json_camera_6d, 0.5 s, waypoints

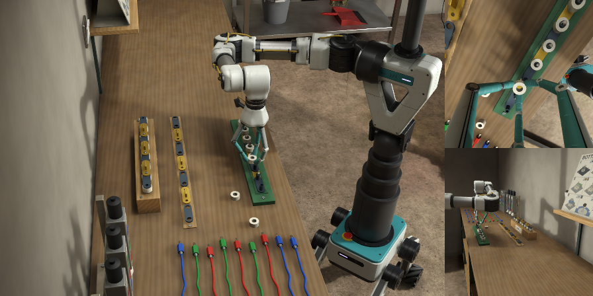R 94 33 1767, -1 79 61, 99 -8 13, 22, tips 0 -17 198, 16 9 199, -15 8 199. Base. Camera 1185, 0 -79 -61
{"arm": {"position": [0.094, 0.033, 1.767], "rotation": [-0.148, -0.604, 0.783, 0.989, -0.079, 0.126], "gripper": 0.022, "thumb": [0.000, -0.017, 0.198], "index": [0.016, 0.009, 0.199], "middle": [-0.015, 0.008, 0.199]}, "base": [0.000, 0.000, 0.000]}

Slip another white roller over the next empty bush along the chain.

{"arm": {"position": [0.117, 0.040, 1.773], "rotation": [-0.146, -0.604, 0.784, 0.989, -0.092, 0.114], "gripper": 0.007, "thumb": [0.000, -0.008, 0.196], "index": [0.001, 0.001, 0.194], "middle": [-0.001, 0.002, 0.194]}, "base": [0.000, 0.000, -0.001]}
